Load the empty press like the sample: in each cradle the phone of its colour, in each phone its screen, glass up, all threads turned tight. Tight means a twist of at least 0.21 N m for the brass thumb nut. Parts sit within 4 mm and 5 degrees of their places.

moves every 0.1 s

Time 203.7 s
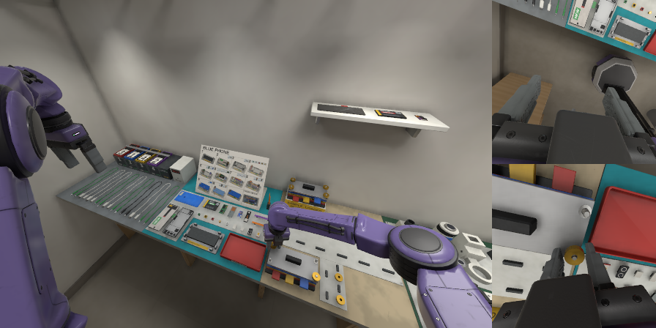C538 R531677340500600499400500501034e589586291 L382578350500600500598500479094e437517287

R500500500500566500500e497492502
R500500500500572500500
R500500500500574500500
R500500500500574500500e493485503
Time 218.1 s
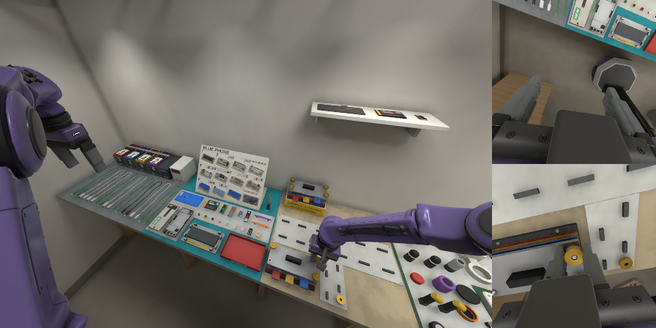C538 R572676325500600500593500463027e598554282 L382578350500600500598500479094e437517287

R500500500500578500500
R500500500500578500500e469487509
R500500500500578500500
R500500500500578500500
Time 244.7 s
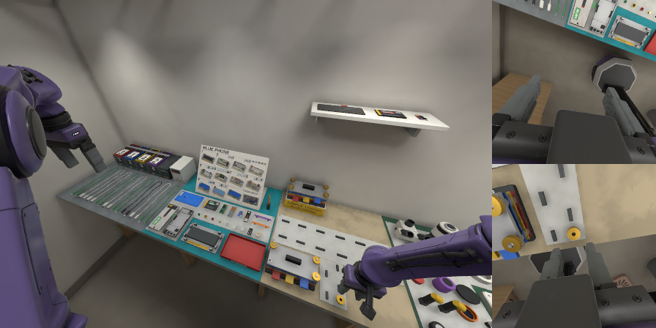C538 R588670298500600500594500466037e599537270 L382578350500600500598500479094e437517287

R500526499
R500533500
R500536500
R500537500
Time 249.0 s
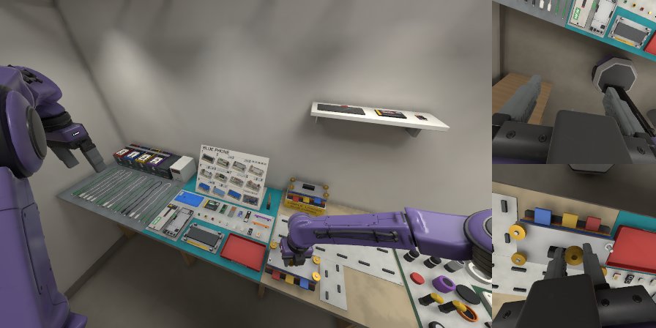C538 R541664319500600499401500485027e601563283 L382578350500600500598500479094e437517287

R466500515500424501500
R468500515500427501500
R470500514500432501500
R476500511501446501500e486516509
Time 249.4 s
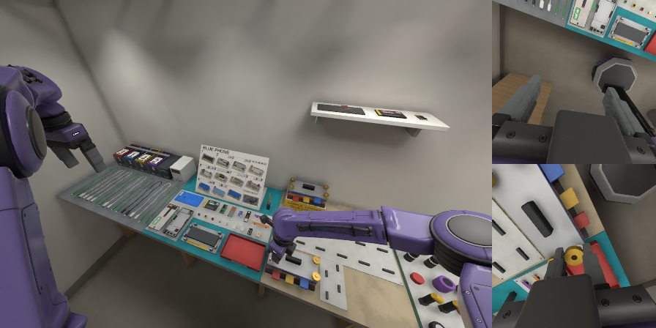C538 R532664323500600499437499423027e595570288 L382578350500600500598500479094e437517287

R483500507501462500500e491514506
R491499504501478500500e496510503
Re499505501
hold
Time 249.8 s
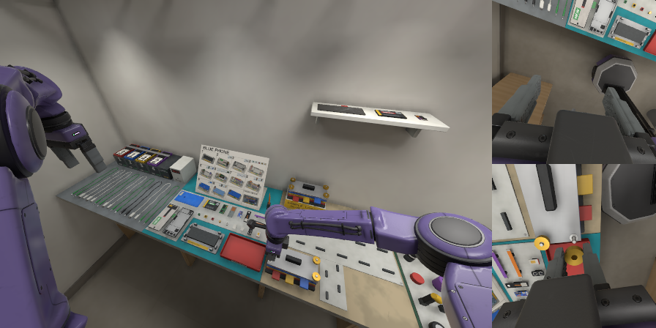C538 R526664326500600500475500403027e593574289 L382578350500600500598500479094e437517287

hold
hold
R500505500
R500510500
R499519500
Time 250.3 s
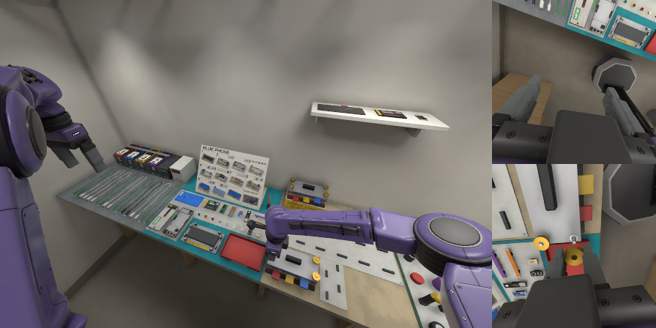C538 R526664326500600500476500403027e593574289 L382578350500600500598500479094e437517287

R499524500
R499525500
R500522499
R500517500
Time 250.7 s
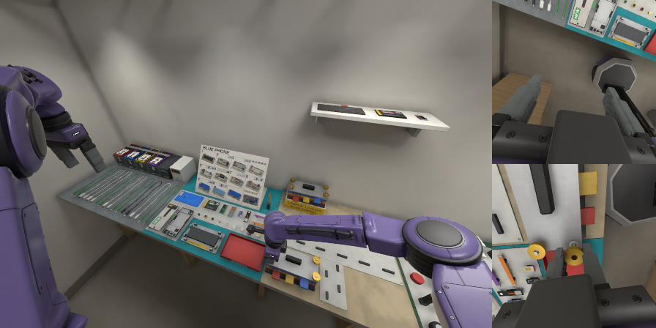C538 R526672326500600500476500403027e591578290 L382578350500600500598500479094e437517287

R501514499
R501509500
hold
hold
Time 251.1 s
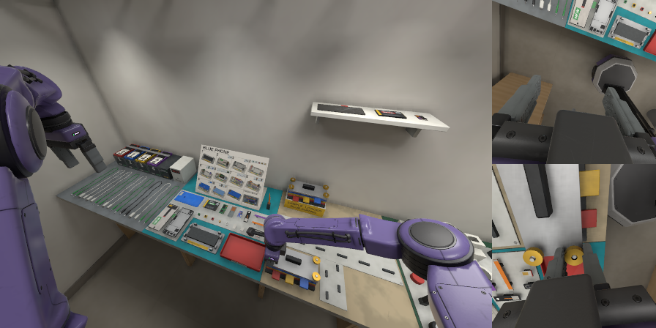C538 R526676326500600500476500403027e590580291 L382578350500600500598500479094e437517287

hold
hold
R500501500500524500500e498498501
R500501500500548500500
R500501500500568500500
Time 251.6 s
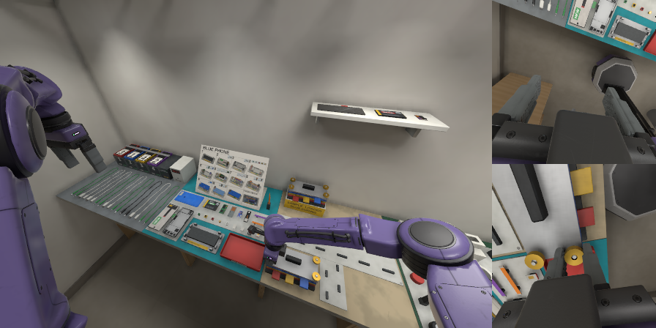C538 R526676326500600500465500406027e590579291 L382578350500600500598500479094e437517287

R500501500500575500500e491485503
R500501500500577501500
R500501500500578501500e492487502
R500501500500578501500
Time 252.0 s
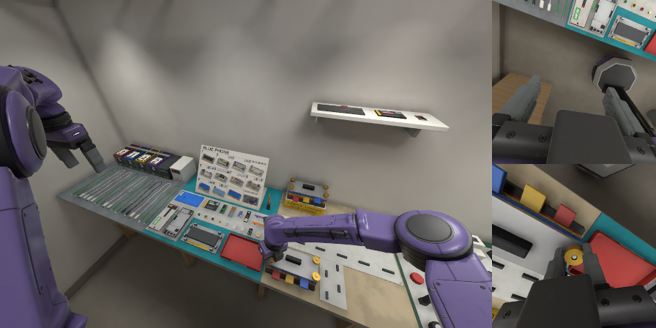C538 R526676326500600500404500472027e587574292 L382578350500600500598500479094e437517287

R500501500500578500500
R500501500500577500500e486482502
R500501500500577500500
R500501500500577500500
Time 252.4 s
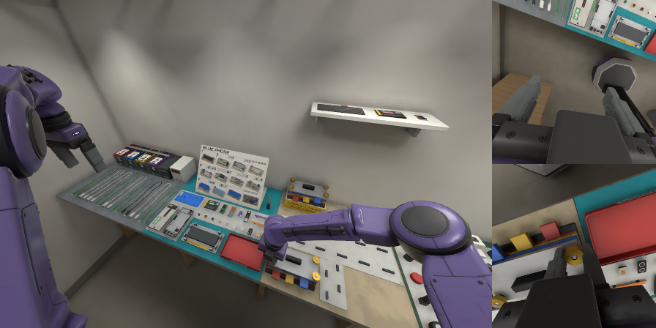C538 R526676326500600501416500555027e582568293 L382578350500600500598500479094e437517287

R500501500500577501500
R500501500500577501500e478482501
R500501500500578500500
R500501500500578500500
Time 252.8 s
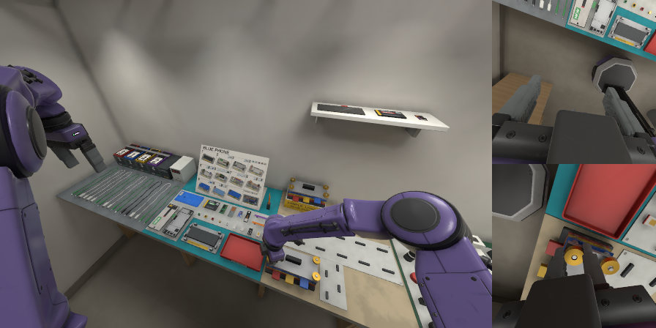C538 R526676326500600501487499599027e575562293 L382578350500600500598500479094e437517287

R500501500500578500500e472481498
R500501500500577500500
R500501500500577500500
R500501500500577500500e470486496
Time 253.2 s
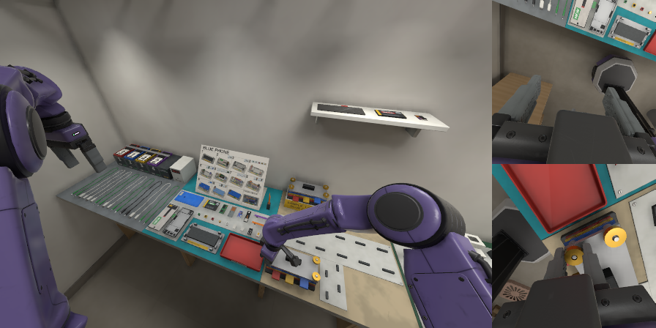C538 R526676326500600500568500574027e566556292 L382578350500600500598500479094e437517287

R500501500500577500500
R500500500500577500500
R500500500500577500500e479494496
R500500500500577500500e489498498
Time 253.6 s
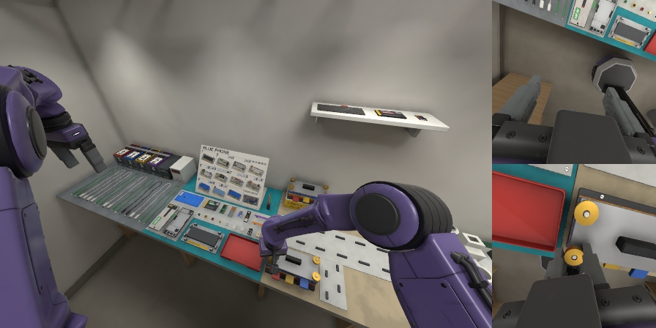C538 R526676326501600500600499496027e556552290 L382578350500600500598500479094e437517287

R500500500500577500500e496499499
R500500500500577500500e497500500
R500500500500577500500e498500500
R500500500500577500500e500500500
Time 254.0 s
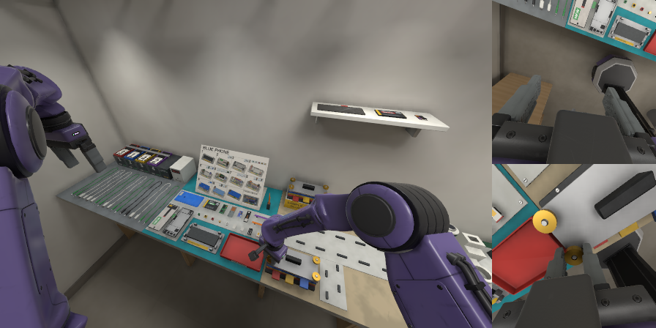C538 R526676326500600500570499429027e555551290 L382578350500600500598500479094e437517287

R500500500500577500500e494498498
R500500500500577500500
R500500500500574500510
R500500500500554500507
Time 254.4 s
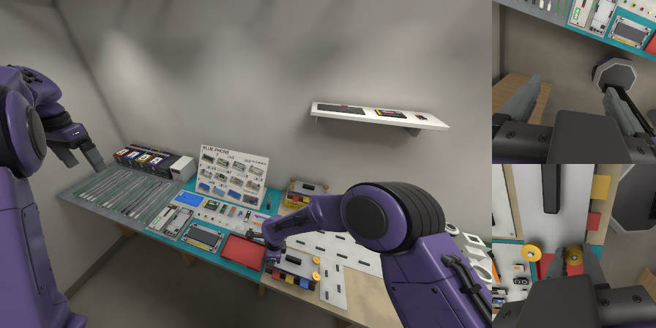C538 R526676326500600499481499402035e551550289 L382577350500600500598500479094e437517287

hold
hold
R501500500500499500500
R501500500500476500500e512501503
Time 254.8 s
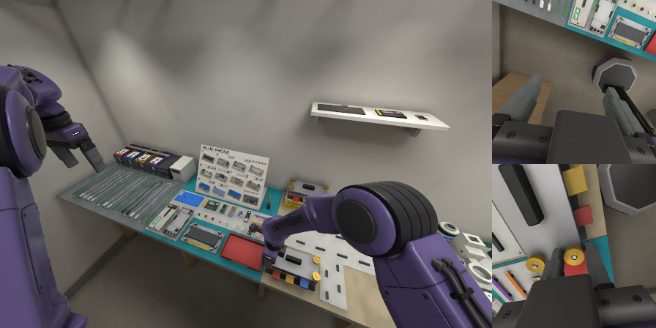C538 R526676326500600499457499410034e548550288 L382577350500600500598500479094e437517287

R500500500500451500500
R500500500500432500500
R500500500500424500500e531510508
R500500500500422500500
